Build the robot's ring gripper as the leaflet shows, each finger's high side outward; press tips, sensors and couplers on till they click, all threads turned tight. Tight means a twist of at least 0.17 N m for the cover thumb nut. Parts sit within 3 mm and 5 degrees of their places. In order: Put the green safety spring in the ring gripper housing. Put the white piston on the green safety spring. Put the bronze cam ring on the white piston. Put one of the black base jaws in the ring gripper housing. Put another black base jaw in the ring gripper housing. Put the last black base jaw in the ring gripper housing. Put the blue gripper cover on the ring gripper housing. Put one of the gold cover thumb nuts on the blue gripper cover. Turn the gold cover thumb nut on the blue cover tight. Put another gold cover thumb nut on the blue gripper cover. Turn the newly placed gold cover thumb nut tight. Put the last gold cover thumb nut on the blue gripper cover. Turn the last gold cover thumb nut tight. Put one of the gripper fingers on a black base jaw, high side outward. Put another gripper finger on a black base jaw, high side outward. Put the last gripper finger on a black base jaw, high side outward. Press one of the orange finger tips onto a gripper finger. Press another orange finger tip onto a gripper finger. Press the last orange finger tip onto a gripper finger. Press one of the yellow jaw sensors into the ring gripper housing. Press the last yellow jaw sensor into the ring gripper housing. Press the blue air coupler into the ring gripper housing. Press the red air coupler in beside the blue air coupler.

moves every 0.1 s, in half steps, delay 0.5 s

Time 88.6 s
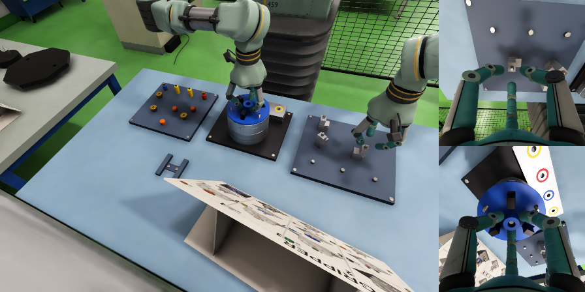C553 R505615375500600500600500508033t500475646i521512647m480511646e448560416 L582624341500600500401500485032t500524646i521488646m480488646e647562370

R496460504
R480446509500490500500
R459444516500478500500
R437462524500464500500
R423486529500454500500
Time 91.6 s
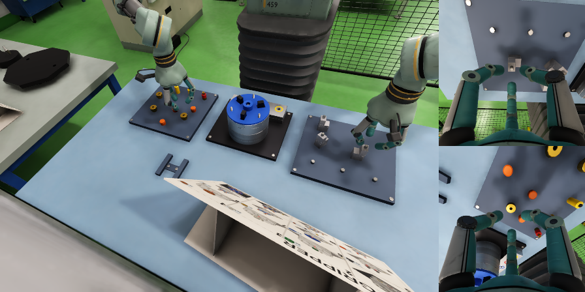C553 R449623393500600500535500594037t500474646i523514647m477513646e415556454 L582623341500600500401500485032t500524646i521488646m480488646e647562370

R502498502
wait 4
R500516502500496500500t500501500i497498499m502499499
R500536502498494500500t500506498i491495497m508495497
R500560502500494500500t500502500i496498499m504498499
R500572502t500507498i491495497m509495497
R500568502500498500500t500497501i504502502m496502502
R500556502m495503502
R500534502
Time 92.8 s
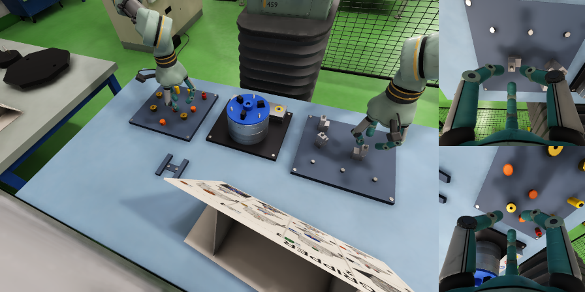C553 R450624393500600500534500594035t500474646i522513646m478513646e416557454 L582623341500600500401500485032t500524646i521488646m480488646e647562370

hold
hold
hold
hold
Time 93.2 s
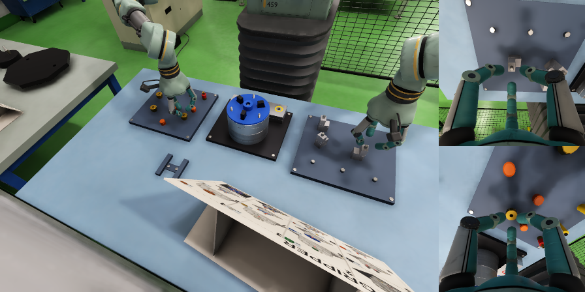C553 R450635393500600501532499595026t500477645i517510645m482510645e416563453 L582624341500600500401500485032t500524646i521488646m480488646e647562370

Rt500503500i496498500m503499500
Rt500504500m504498500
Ri495497500
Rt500504501m504498501
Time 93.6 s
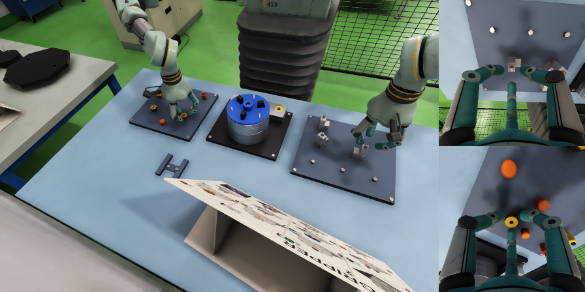C553 R449638393500600500532500595034t500475646i521512647m478512646e416564453 L582623341500600500401500485032t500524646i521488646m480488646e647562370

Rt500501500i498499499m501499500
Rt500506498i491495496m508495497
Rt500510495i486492493m513492493
Rt500506497i493495496m507496496
Rt500507497i492495496m508496496
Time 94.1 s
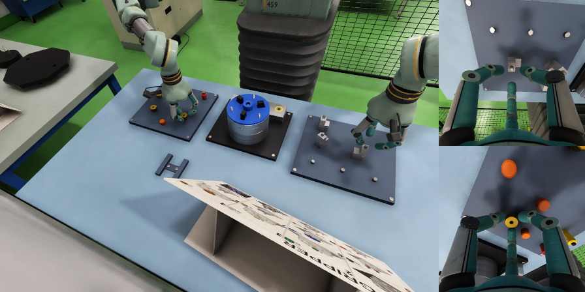C553 R450638393500600500532500595025t500479646i517510647m482511647e416564453 L582623341500600500401500485032t500524646i521488646m480488646e647562370

Rt500508497i491494495m510495495
R500496502t500509496i489493494m512494494
R500482502
R502464502500498500500t500509496
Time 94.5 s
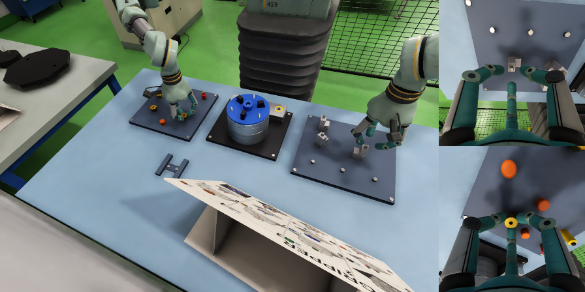C553 R449638393500600500532500595020t500481646i514509646m484509646e416564453 L582624341500600500401500485032t500524646i521488646m480488646e647562370

R510442500498488500500i488492494m511493494
R518430495498478500500
R528436491500466500500
R536450487500456500500
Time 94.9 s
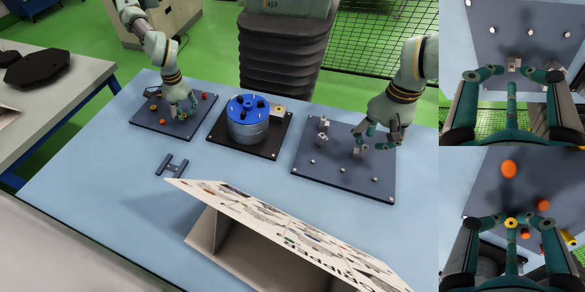C553 R449638393500600500532500595020t500481646i514509646m485509646e416564453 L582624341500600500401500485032t500524646i521488646m480488646e647562370

R539464484502452500500
R539472484500450500500
R539474484500450500500i490493494m511494494
R539476484500448500500
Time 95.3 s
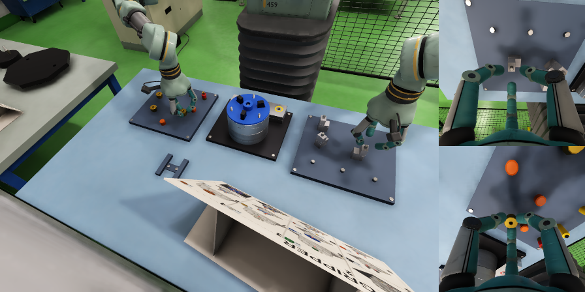C553 R451629392500600500523500597019t500481646i514508646m484508646e416559452 L582623341500600500401500485032t500524646i521488646m480488646e647562370

R539478484500448500500
R539478484500450500500
R541478484500450500500
R539476484500450500500
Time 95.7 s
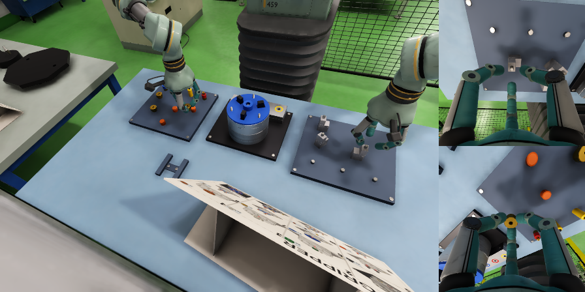C553 R457624389500600500497500600019t500481646i514508646m484508646e419555447 L582624341500600500401500485032t500524646i521488646m480488646e647562370

R541476484500450498500
R540478486500450498500
R540478486500448498500
R540478486498448500500i489492494m511493494
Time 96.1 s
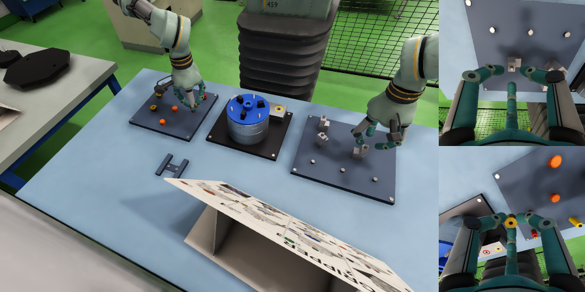C553 R464621386500600500470500596019t500481646i514508646m485509645e422552442 L582624341500600500401500485032t500524646i521488646m480488646e647562370

R539476484498448500500
R539478484498450500500
R539478484500450500500
R540478486500450500500
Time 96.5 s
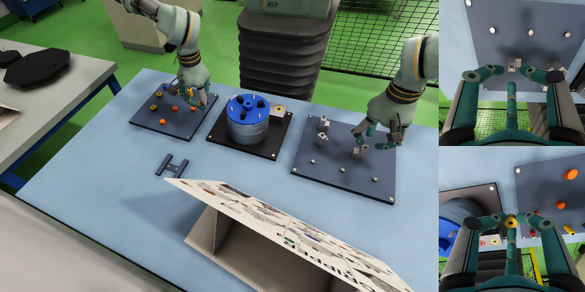C553 R470618384500600500446500584019t500481646i514508646m485509645e426549438 L582624341500600500401500485032t500524646i521488646m480488646e647562370

R540476486500450500500
R539476484500450500500
R539476484500450500500
R539478484500450500500
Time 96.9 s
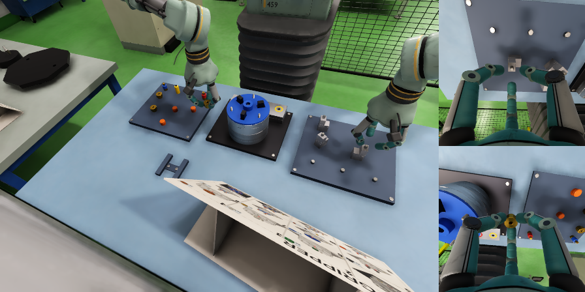C553 R475616381500600500427500569019t500481646i514508646m485508645e430546433 L582624341500600500401500485032t500524646i521488646m480488646e647562370

R540478486500448498500
R540478486500450498500
R538480487500452498500
R536484487500454500500
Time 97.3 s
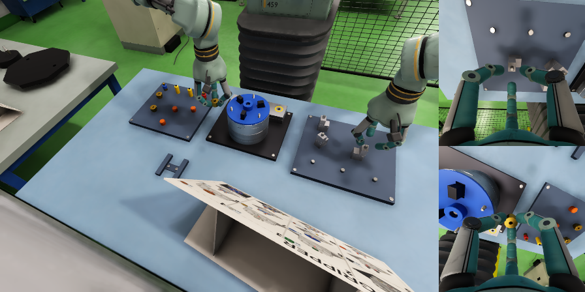C553 R482612378500600500410500544019t500481646i514508646m485508645e435542429 L582624341500600500401500485032t500524646i521488646m480488646e647562370

R530492489500462500500
R522502493498470500500
R514504497498480500500
hold
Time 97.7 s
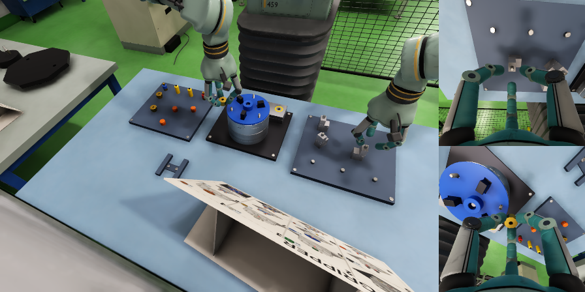C553 R489609375500600500402500518019t500481646i514508646m485508645e439540425 L582624341500600500401500485032t500524646i521488646m480488646e647562370

R502500502
hold
hold
hold
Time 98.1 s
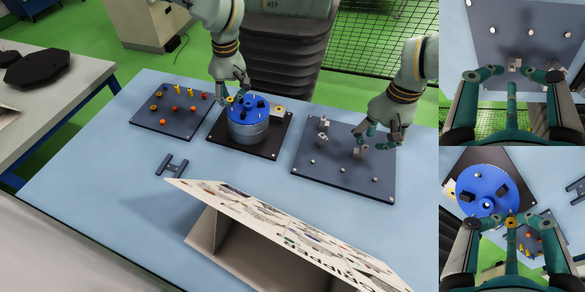C553 R493609374500600500400500500019t500481646i514508646m485508645e443539423 L583624341500600500401500485032t500524646i521488646m480488646e647562370

R496500502
R494504504500502500500
R494508504500512500500
R496510504500522500500
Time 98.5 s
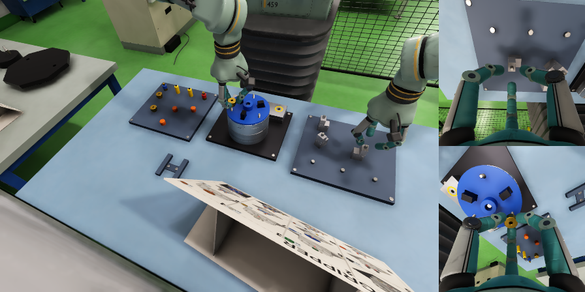C553 R493609373500600500400500498019t500481646i514508646m485508645e443539422 L582624341500600500401500485032t500524646i521488646m480488646e647562370

R498510504500534500500
R500510504500542500500
R500512504500546500500
R500514504500546500500i490491494m510493495
R500512504500534500500
hold
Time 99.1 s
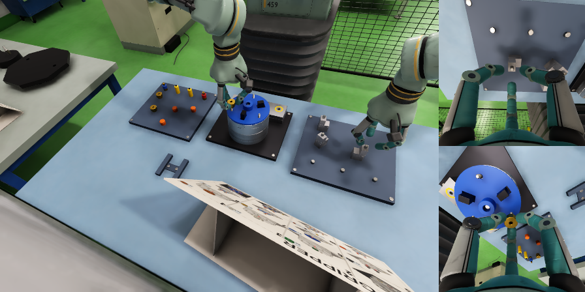C553 R492611373500600500400500504019t500481646i514508646m485508645e443540422 L582624341500600500401500485032t500524646i521488646m480488646e647562370

hold
Rt500511495i487491492m511491493
R500500504t500512494i485490491m513490492
Rt500514494i483489490m514489491
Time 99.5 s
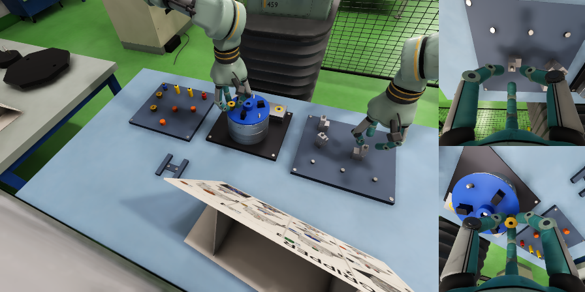C553 R492613373500600500404500528019t500481646i515508646m485508645e442543422 L582624341500600500401500485032t500524646i521488646m480488646e647562370

R500500504500502500500t500514493i482489489m515488490
R502500504500516500500
R504500502500536500500
R504500502500570500500
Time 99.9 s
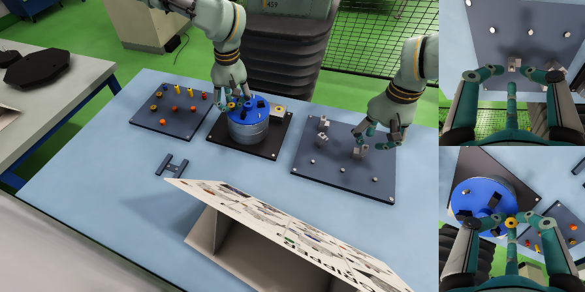C553 R492613373500600500406500534019t500481646i515507646m485509645e442543422 L582624341500600500401500485032t500524646i521488646m480488646e647562370

R504500502500604500500
R502500502498628500500
R502498502498640500500
R502500502498646500500
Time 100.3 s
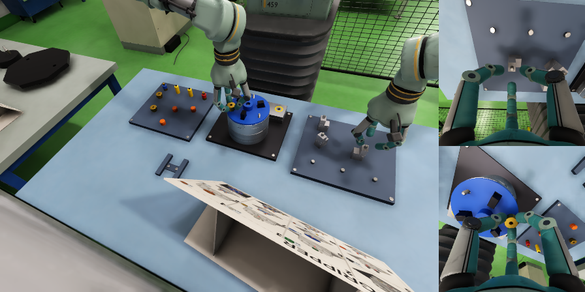C553 R492613373500600500408500540019t500481645i515508646m485509645e442543422 L582624341500600500401500485032t500524646i521488646m480488646e647562370

R502500502500648500500
R502500502500648500500
R502498500500648500500
R502498500498648500500
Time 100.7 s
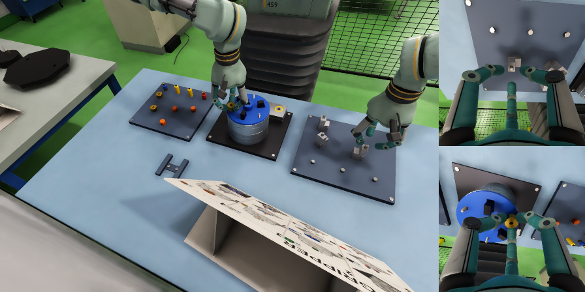C553 R492614374500600500446500584019t500482645i515508646m485509645e442546422 L582623341500600500401500485032t500524646i521488646m480488646e647562370

R500498500498648500500
R500498500498648500500t500513494i482490489m514487491
R500498500498648500500
R500498500498648500500e500544496
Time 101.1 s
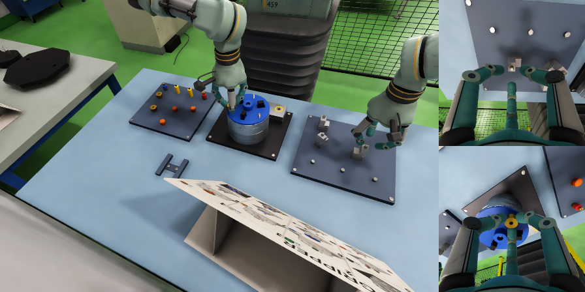C553 R493614374500600500520500598019t500481645i515508646m485509645e441549421 L582624341500600500401500485032t500524646i521488646m480488646e647562370

R498498500498648500500 Le494504498
R498498500500648500500
R498500500500648500500
R498498502500648500500
